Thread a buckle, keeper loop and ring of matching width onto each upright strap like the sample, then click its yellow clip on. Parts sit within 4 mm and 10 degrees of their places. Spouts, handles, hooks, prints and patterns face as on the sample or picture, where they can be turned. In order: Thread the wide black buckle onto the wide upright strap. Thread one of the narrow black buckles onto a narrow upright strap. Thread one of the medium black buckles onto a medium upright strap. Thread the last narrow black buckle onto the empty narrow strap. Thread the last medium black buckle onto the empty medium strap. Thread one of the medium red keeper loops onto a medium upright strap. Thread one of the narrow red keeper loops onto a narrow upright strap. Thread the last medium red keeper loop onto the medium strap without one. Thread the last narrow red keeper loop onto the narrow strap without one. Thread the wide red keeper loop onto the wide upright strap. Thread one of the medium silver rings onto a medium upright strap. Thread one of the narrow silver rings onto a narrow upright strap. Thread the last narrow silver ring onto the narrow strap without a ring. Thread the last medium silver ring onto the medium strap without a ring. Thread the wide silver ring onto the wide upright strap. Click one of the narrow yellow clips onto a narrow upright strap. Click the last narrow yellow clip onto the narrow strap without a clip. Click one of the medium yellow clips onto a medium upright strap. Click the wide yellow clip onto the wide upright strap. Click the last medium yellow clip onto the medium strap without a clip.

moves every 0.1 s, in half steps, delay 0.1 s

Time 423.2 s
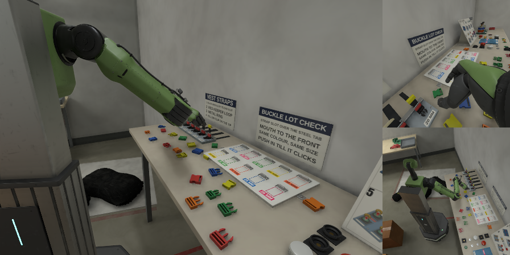C518 R513569493547577543568500427030t515516624i515578625m506543575r490540566e489536420

hold
R500500500 B499500500
B491500498
B476500495
B461500491
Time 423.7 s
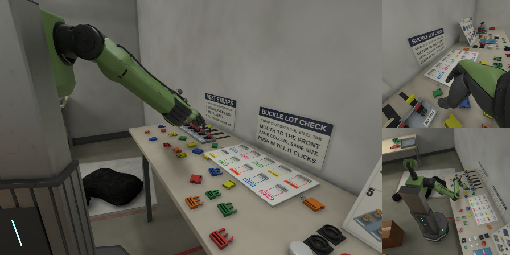C518 R513570492547577543568500427030t515515624i515578625m506544574r490540566e489536419

B451501487
B449501486
B454501490
B466501494
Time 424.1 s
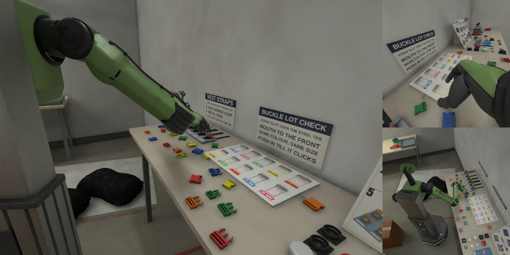C518 R518569468548577542566500425030t515515624i515578625m506543574r490540566e491536396

B482500497
hold
hold
hold
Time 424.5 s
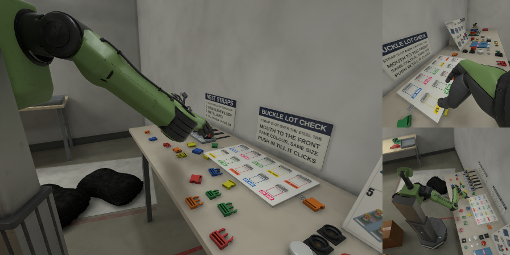C518 R520569456548577542565500424030t515515624i515578625m506543574r490540566e493536385

hold
hold
hold
hold
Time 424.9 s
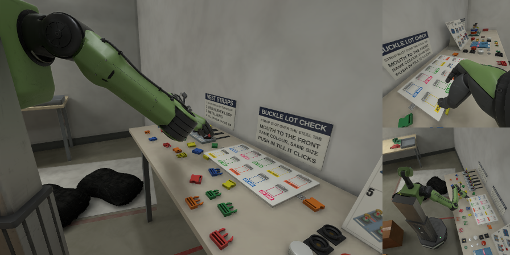C518 R520569457548577542565500424030t515515624i515578625m506543574r490540566e492536385

R499514503497502504500
R500526500495502507500
R501532502489504510500
R502538504482508514500
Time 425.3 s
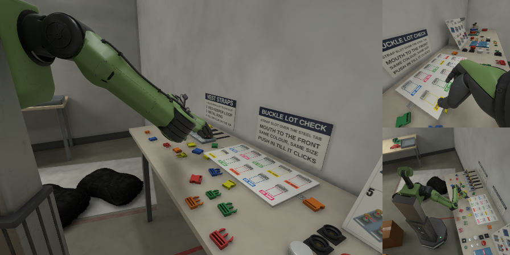C518 R519572457547579540565500424030t515515624i515578625m506543574r490540566e491538386

R501546506478508518500
R502552508476506519500
R502554504484508517500
R501552502493512513500
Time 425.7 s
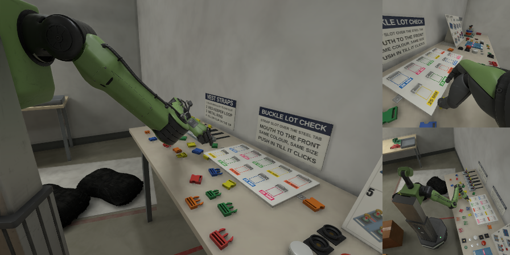C518 R520583458538590524561496421030t515515624i515578625m506543574r490540566e485543394

R500544500499510507500
R498534501502504504500
R498518501
R500506500
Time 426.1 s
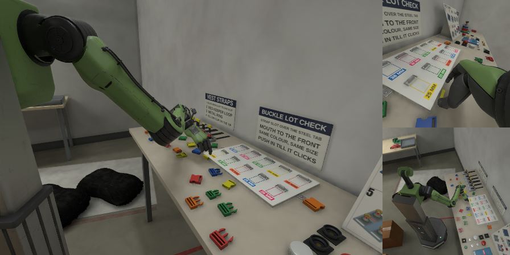C518 R520593458533593519556497417030t515515624i515578625m506543574r490540566e481545397

R500500500
hold
hold
R500508500500500500500
R501518502503498501500
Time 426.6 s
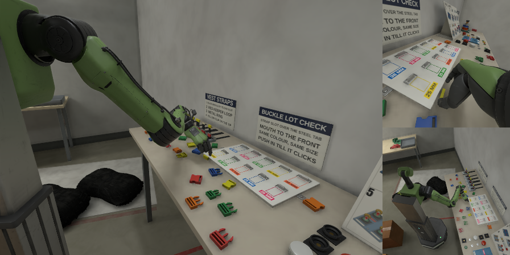C518 R520594458532593519556498417030t515515624i515578625m506543574r490540566e481546397

R500522500
R500522500501500502500
R500520500501500502500
R500516500
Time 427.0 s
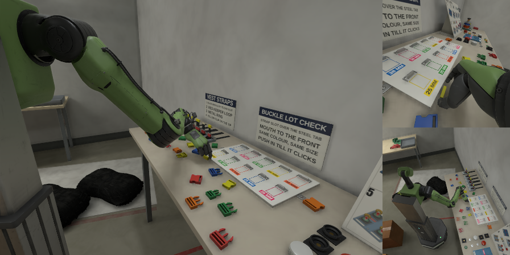C518 R520598458531593521556500417030t515515624i515578625m506543574r490540566e479547397

hold
R500502500500500500500
hold
hold
Rt500504500i500496500
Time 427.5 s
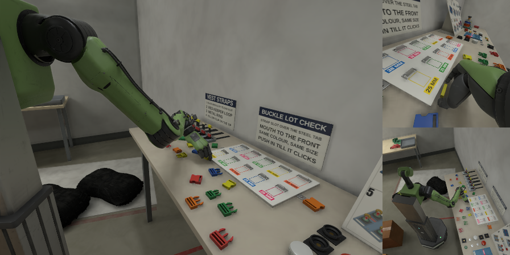C518 R520600458530593521557500418030t515515624i515578625m506543574r490540566e479547397

Rt500505500i500495500
hold
Rt500504500i500495500
Rt500504500i500495500
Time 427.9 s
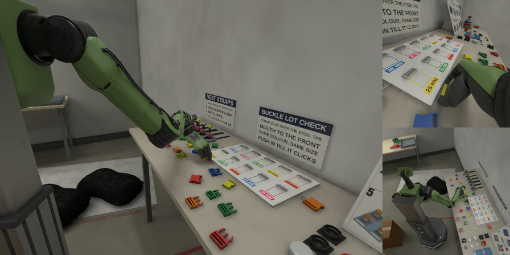C518 R520600458530593521557500418024t515520624i515574625m506543574r490540566e479547397

hold
Rt500504500i500495500
Rt500499500i500499500
Rt500507498i500492498m500500499r500500499
Rt501515496i502485496m500500497r500500497
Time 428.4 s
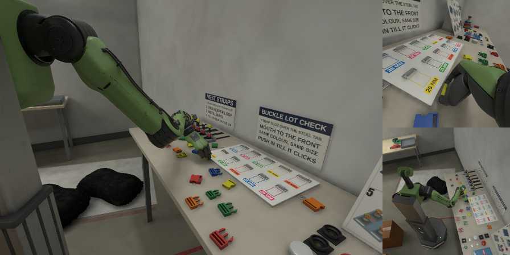C518 R520600458530593521557500418020t515522624i515570626m506543574r490540566e479547397

Rt502522494i503480494
Rm500500497r500500497
Ri503480494m500500497r500500497
Rm500500497r500500497
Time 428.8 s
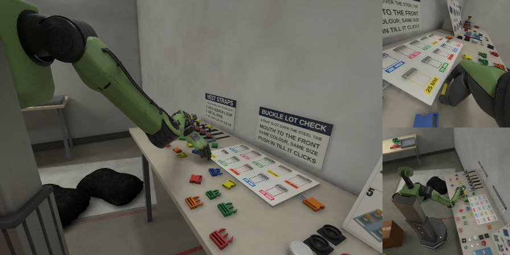C518 R520600458530593521557500418016t515524624i516568625m506543570r490540563e479547397

Rm500500497r500500497
R498496501m500500497r500500497
R498482501499500498500
R501462502498500496500m500500497r500501497
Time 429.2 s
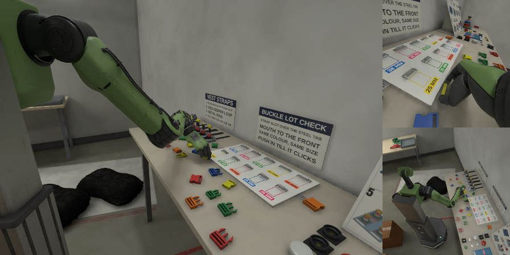C518 R520599458531593521557500418017t515524624i517568625m506544567r490540559e479547397

R508436503498502492500
R518414509501504488500
R546408515507506483500m500501498r500501499
R574416521511510481500
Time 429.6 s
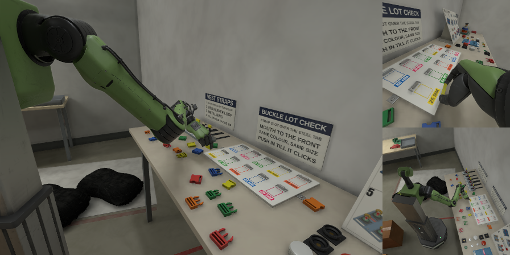C518 R523584460538590521555497417017t515524624i517568625m506544564r490541557e483543398

R598432520508520489500
R607448513502528499500r499501499
R595468501497530511500
R571484491494528519500
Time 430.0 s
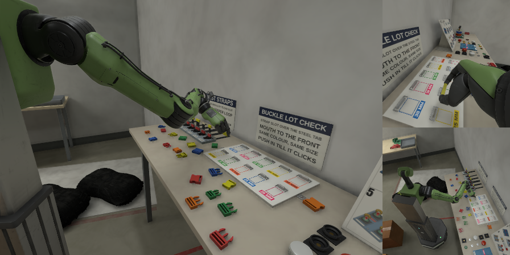C518 R545570463546587517540497408017t515524624i517568625m506545563r490543556e489533407

R541494488496522518500
R519500488498514514500
R506502495499506507500
Rt503520495
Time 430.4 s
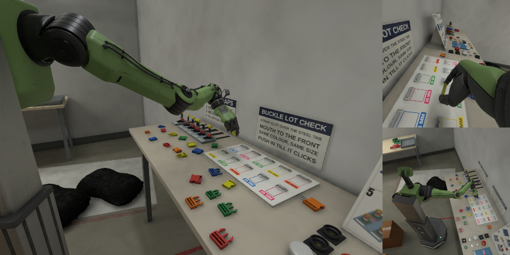C518 R553569461536593509527499404017t515524624i517568625m506545563r489543555e490524418

hold
hold
B504500503
B515500511
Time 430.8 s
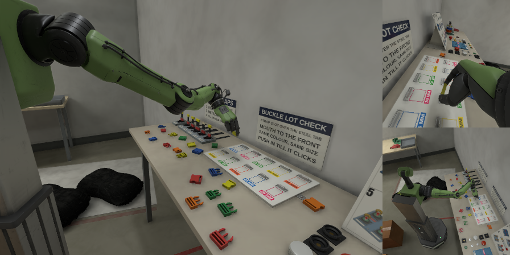C518 R553569461536593509527499404017t516524624i517568625m506545563r489543555e490524419

B530501523
B543501536
R495504512 B552502542
R494500505 B556502544
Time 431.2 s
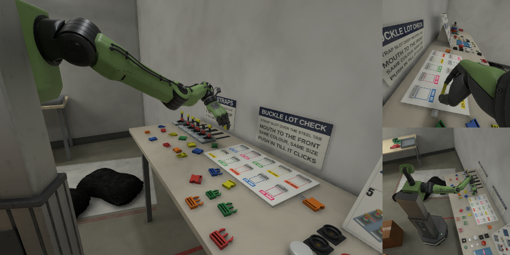C518 R543570488535593512534499406017t516524624i517568625m506545563r489543555e485524437

B554502542
B547502537
B535501528
R503498496 B521501515
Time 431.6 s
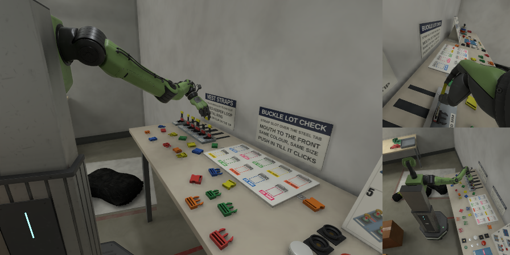C518 R522570529533593516545499411017t516524624i517568625m506545563r489543555e471524472

R505498493
hold
hold
hold
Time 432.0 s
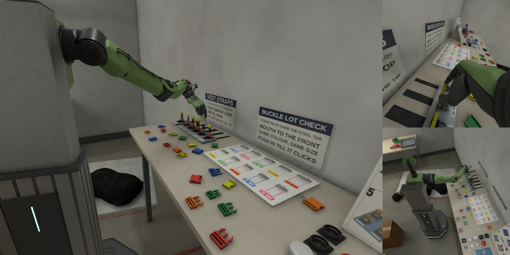C518 R520569534533593516547499412017t516524624i517568625m506545563r489543555e467524480

hold
hold
hold
hold
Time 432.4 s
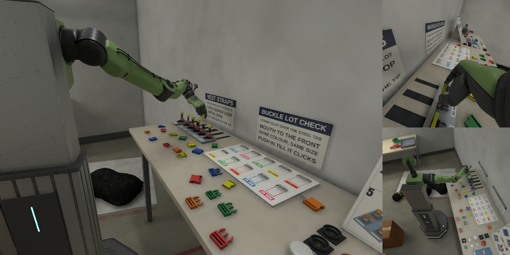C518 R520570534533593516547499412017t516524624i517568625m506545563r489543555e468524479

hold
hold
R499510498
R499520494
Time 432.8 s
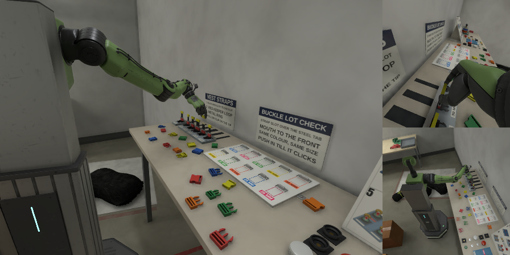C518 R520570534533593516547499412017t516524624i517568625m506545563r489543555e468524479

R498524492
R499522494
R499512498500500500500
hold
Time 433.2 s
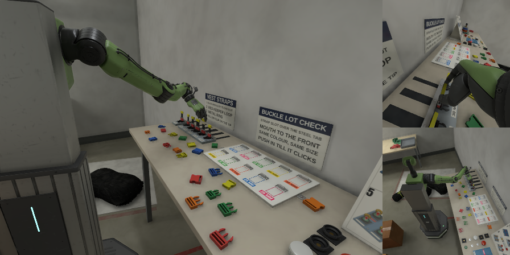C518 R520575533533593516547498412017t516524624i517568625m506545563r489543555e467526479

hold
R499500498
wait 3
R501504502501500502500
R499510503500502504500
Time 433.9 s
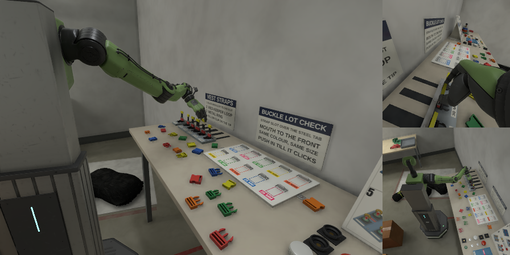C518 R520575533533593516547498412017t516524624i517568625m506545563r489543555e467526479

R498514501
R500514500501500502500
R500514500
R500514500
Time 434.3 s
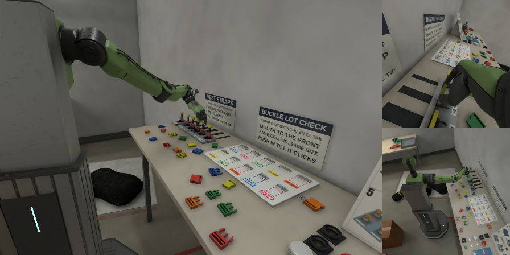C518 R520578533531594516546500411017t516524624i517568625m506545563r489543555e466526480

R500508500502500499500
R500502500
hold
hold
R500504500t501510498i500490498
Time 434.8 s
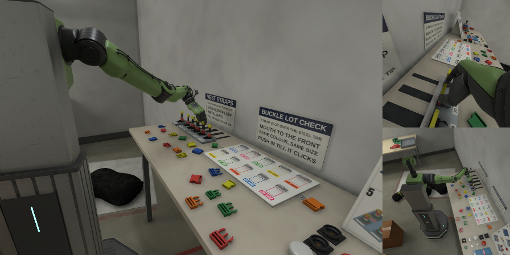C518 R520579533532593517546500411017t516524624i517568625m506545563r489543555e465526480

Rt500499500i500499500
Rt500498500i500501500
R500500500t500497500i501503500
R498486501498498501500t500497500i501504500
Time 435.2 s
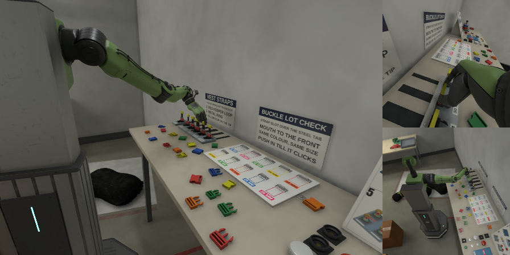C518 R520580533531593517546500411020t516522624i516570625m506545563r489543555e465526480

R499470503t500495500i500506500m500499503r500499503
R498466505498498501500t499496500i499505500m500499506r501498506
R495470507498496501500m500500507r501497507
R496482505498496501500i499501500m500500506r501498506
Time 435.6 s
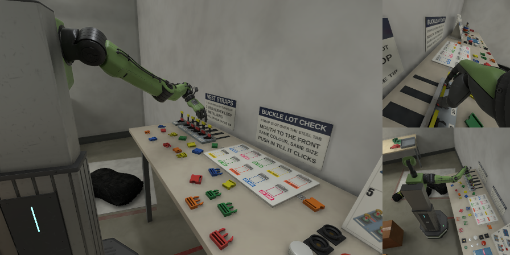C518 R520574534531594516548499412027t516517624i516576625m506543567r490541560e466525480

Rm500500506r500500505
Rr500500503
hold
Ri499501500r500500501
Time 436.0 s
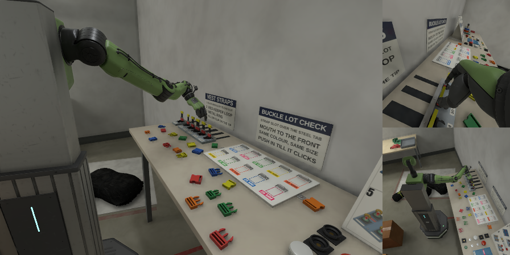C518 R519573534530594516549499413028t516517624i516576625m506543574r490540565e467525480

Rt499497501i500505501m500500505
Rt499488502i502512502m499501521
Rt500480501i506523500m498522542
Rt500478499i506521499m500555545
Rt500482497i506515498m501554530
